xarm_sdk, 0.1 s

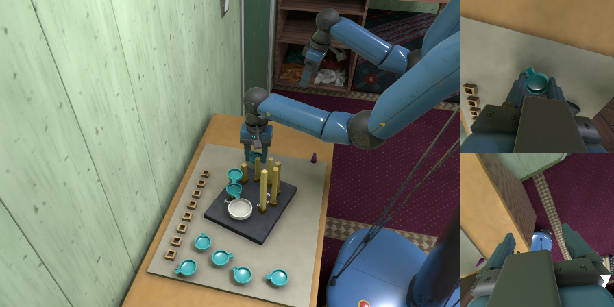R 523 -200 153, 17 0 -98, 0 -100 0, 94. L 556 172 54, -1 0 -100, -96 -28 1, 44. Camera 175 1003 935, 36 -63 -69, -88 -47 -3
right.set_servo_cartesian([523.3, -200.4, 153.1, -179.8, -10.0, 0.2])
right.set_gripper_position(850)
left.set_servo_cartesian([555.5, 172.0, 54.1, 179.3, 0.1, -73.7])
left.set_gripper_position(395)

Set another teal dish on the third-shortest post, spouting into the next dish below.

right.set_servo_cartesian([523.4, -200.3, 153.1, -179.8, -10.0, 0.2])
left.set_servo_cartesian([559.1, 178.2, 66.9, 178.2, 0.5, -64.9])
left.set_gripper_position(309)
